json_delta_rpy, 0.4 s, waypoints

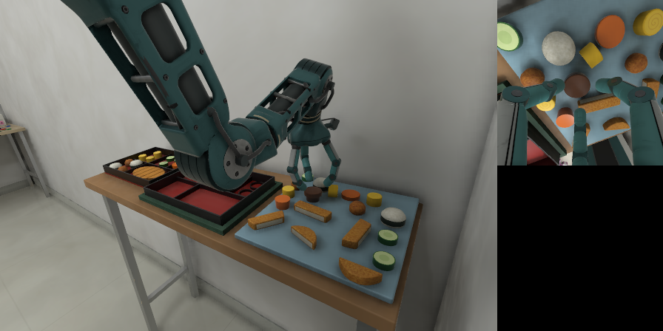R 500 -16 62, -5 -14 -99, -75 -65 13, 49, tips 0 -33 153, 28 16 153, -28 16 153. Base. Camera -25 -260 345, 71 60 -38, 61 -78 -9

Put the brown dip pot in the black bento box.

{"arm": {"position": {"x": 1.4, "y": 0.0, "z": -27.1}, "rotation": {"roll": 0.1, "pitch": 0.0, "yaw": 0.0}, "thumb": {"thumb_x": 0.0, "thumb_y": -0.1, "thumb_z": 0.0}, "index": {"index_x": 0.7, "index_y": 0.5, "index_z": -0.1}, "middle": {"middle_x": 0.4, "middle_y": -0.3, "middle_z": -0.2}}, "base": {"forward": -0.1, "left": 0.0, "turn_left": 0.0}}
